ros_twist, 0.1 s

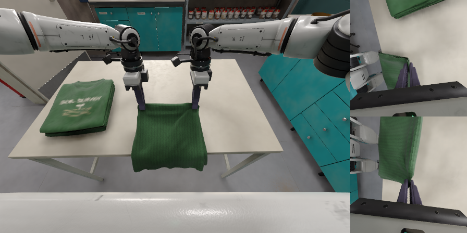R 503 -86 917, -19 -1 -98, 98 2 -19, 7. L 497 142 917, -19 0 -98, 98 2 -19, 7. Base. Head 0 55. Camera 142 0 1344, 58 0 -82, 0 -100 0

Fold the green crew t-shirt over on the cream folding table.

right_twist: {linear: {x: 0.086, y: 0.000, z: -0.088}, angular: {x: -0.01, y: -0.12, z: 0.00}}
right_gripper: {position: 0.007}
left_twist: {linear: {x: 0.086, y: 0.002, z: -0.084}, angular: {x: 0.00, y: -0.12, z: 0.00}}
left_gripper: {position: 0.006}
cmd_vel: {linear: {x: 0.000, y: 0.000}, angular: {z: 0.00}}
head: {pan: 0.00, tilt: 0.00}
